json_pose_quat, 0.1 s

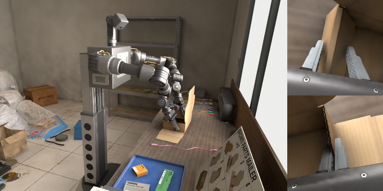R 560 -87 31, 58 -9 -81, -16 -99 0, 2. L 574 130 58, 38 -26 -89, -14 -96 22, 42. Base. Camera 637 -1297 611, -25 93 -29, 96 27 3
{"right": {"position": [0.560, -0.087, 0.031], "rotation": [0.024, 0.948, -0.076, 0.308], "gripper": 0.002}, "left": {"position": [0.574, 0.130, 0.058], "rotation": [0.125, 0.970, -0.048, 0.204], "gripper": 0.042}, "base": [0.000, 0.000, 0.000]}

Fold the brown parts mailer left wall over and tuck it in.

{"right": {"position": [0.565, -0.088, 0.023], "rotation": [0.025, 0.935, -0.074, 0.346], "gripper": 0.000}, "left": {"position": [0.576, 0.129, 0.040], "rotation": [0.051, 0.973, -0.067, 0.213]}}
